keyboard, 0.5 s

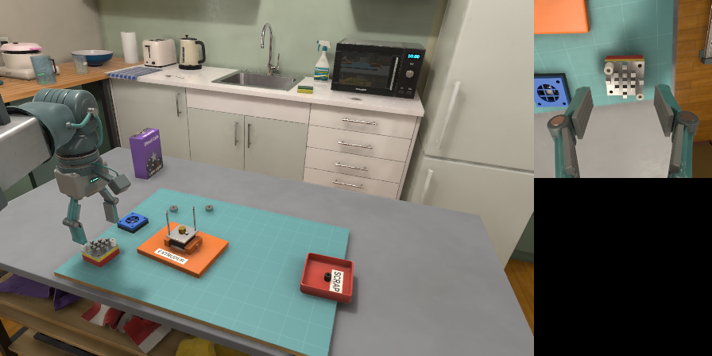R -314 392 513, 0 100 0, -41 0 -91, 63. Camera 1271, 2 47 88, 100 -4 0

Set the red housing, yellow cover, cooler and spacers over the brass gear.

> a1 f3
